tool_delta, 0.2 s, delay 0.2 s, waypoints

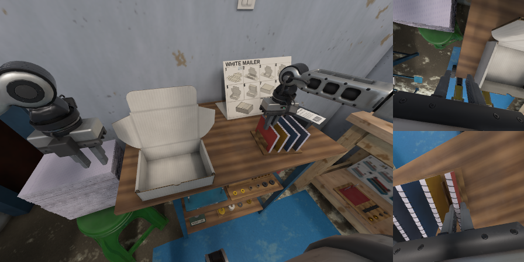R 301 352 420, 0 100 0, -100 0 -7, 10. L -272 295 207, 0 100 0, 97 0 24, 33. Base. Head -15 42. Camera 1287, 0 67 74, 100 0 0

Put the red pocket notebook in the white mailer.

R502505458500500499491 L500500500 B500500500 E503498
